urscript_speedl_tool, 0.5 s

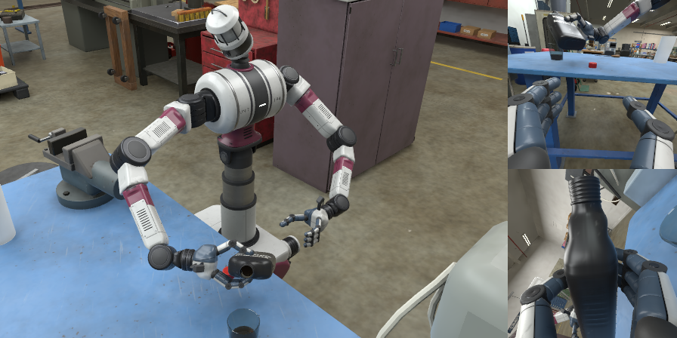R -7 843 918, 99 0 -12, -7 83 -56, 51, tips 0 -34 144, 23 34 146, 0 35 147, -23 35 147. L 159 988 1252, -73 0 -68, -68 0 73, 94, tips 0 57 145, 23 -55 147, 0 -55 147, -23 -55 147. Camera 1902, 1 51 86, 100 -1 0

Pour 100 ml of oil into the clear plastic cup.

speedl(in_tool([-0.008, -0.018, -0.019, 0.00, -0.01, -0.69]), a=5) # right
rq_move(182) # right
set_thumb([0.000, 0.000, 0.000]) # right
set_index([0.000, 0.000, 0.000]) # right
set_middle([0.000, 0.000, 0.000]) # right
set_ring([0.000, 0.000, 0.000]) # right
speedl(in_tool([0.000, 0.000, 0.000, 0.00, 0.00, 0.00]), a=5) # left
rq_move(63) # left
set_thumb([0.000, 0.000, 0.000]) # left
set_index([0.000, 0.000, 0.000]) # left
set_middle([0.000, 0.000, 0.000]) # left
set_ring([0.000, 0.000, 0.000]) # left
